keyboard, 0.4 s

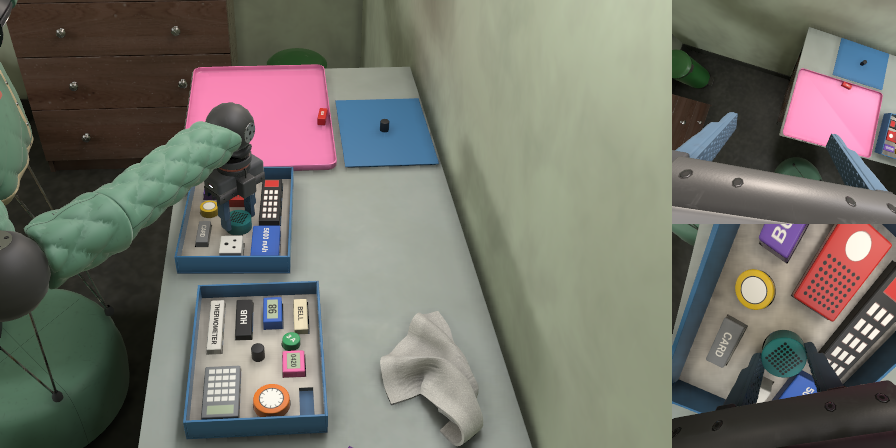R -178 929 1114, 0 100 0, 69 0 72, 50. L -329 488 1804, 43 90 6, 14 0 -99, 110. Base. Camera 966, 1 65 76, 100 -2 0

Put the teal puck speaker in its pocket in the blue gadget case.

R> f3 x10
